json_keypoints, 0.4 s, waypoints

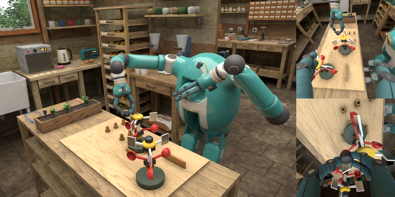R 516 -147 235, 8 29 -95, -95 30 2, 23, tips 0 -19 145, 12 20 147, -12 21 146. L 428 171 383, 7 -78 -62, -99 0 -11, 126, tips 0 75 145, 12 -74 147, -12 -74 147. Base. Camera 1182 685 715, -66 -66 -36, -70 72 -3
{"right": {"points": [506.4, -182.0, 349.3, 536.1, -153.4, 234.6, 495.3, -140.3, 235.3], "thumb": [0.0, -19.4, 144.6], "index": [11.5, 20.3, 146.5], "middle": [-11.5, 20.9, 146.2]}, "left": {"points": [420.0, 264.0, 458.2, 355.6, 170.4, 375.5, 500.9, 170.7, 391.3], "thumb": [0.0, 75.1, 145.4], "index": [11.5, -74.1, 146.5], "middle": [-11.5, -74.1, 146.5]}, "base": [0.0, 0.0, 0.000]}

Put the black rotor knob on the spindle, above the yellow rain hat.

{"right": {"points": [466.5, -160.0, 382.6, 481.6, -115.0, 271.5, 453.8, -115.5, 271.0], "thumb": [0.0, -7.2, 139.8], "index": [11.5, 9.5, 143.3], "middle": [-11.5, 10.3, 143.1]}, "left": {"points": [419.5, 263.7, 458.7, 355.5, 170.1, 375.8, 500.7, 170.4, 391.9]}, "base": [0.1, 0.0, 0.000]}
